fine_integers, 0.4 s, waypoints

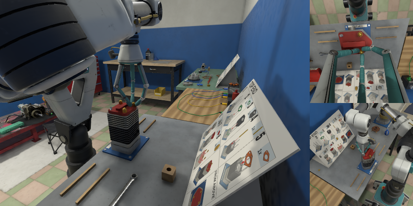R 327 13 185, 0 0 -100, 57 82 -1, 12, tips 0 -13 199, 14 0 199, -8 8 198. Camera 611 -451 392, -37 86 -36, 92 39 -2
32713,1257,18475,-9446,-29931,91,1239,0,-1305,19891,1378,-45,19855,-759,788,19808

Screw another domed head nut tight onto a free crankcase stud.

32646,1253,18498,-9002,-30044,125,881,0,-1271,19889,1332,39,19803,-413,540,19609
